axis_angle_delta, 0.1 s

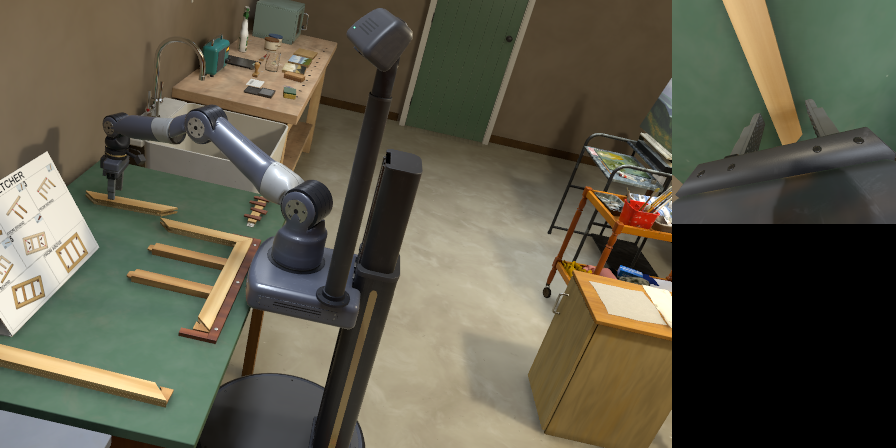R 682 -244 52, 0 0 -100, -8 100 0, 62. Base. Camera -11 1493 1002, -1 -89 -46, -98 -9 20

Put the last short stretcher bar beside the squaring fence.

position: 0.0 -0.1 0.0; rotation: 0.20 0.91 -0.35 0.2
base: 0.0 0.0 0.0
